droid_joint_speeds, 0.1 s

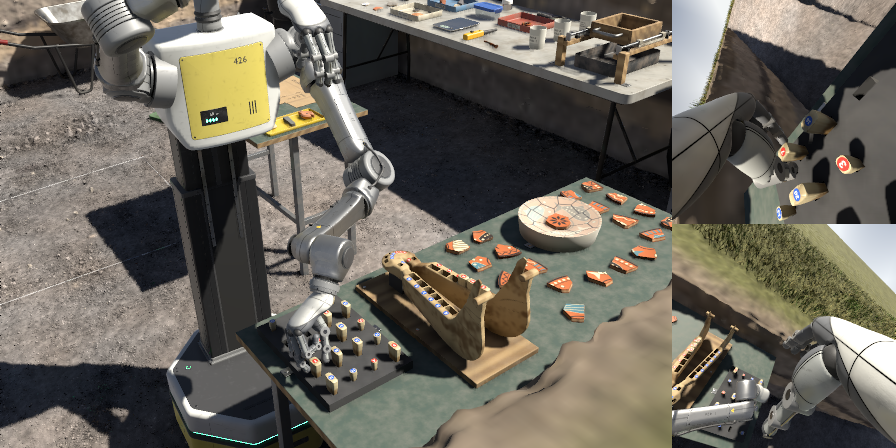R joints 117 38 -62 89 -96 101 -105, 529 55 604, 0 0 -100, 100 0 0, 104, tips 9 -10 133, 25 112 135, 7 113 135, -11 113 131. L joints 45 13 -55 76 40 -47 -33, 699 -78 34, 42 4 -91, -10 100 0, 16, tips 15 -28 134, 16 -73 136, 7 -47 80, -11 -44 71. Torso joints 812. Base. Camera 1727 -537 1055, -76 39 -52, 48 88 -5

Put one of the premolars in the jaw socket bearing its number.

[0.00, 0.00, 0.00, 0.00, 0.00, 0.00, 0.00, 0.00, 0.000, 0.000, 0.000, 0.000, 0.000, 0.000, 0.000, 0.000, 0.000, 0.000, 0.000, 0.000, 0.00, 0.00, 0.00, 0.00, 0.00, 0.00, 0.00, 0.87, 0.001, -0.023, 0.009, -0.005, 0.029, 0.001, 0.000, 0.000, 0.000, 0.000, 0.000, 0.000, 0.000, 0.000, 0.000, 0.00]
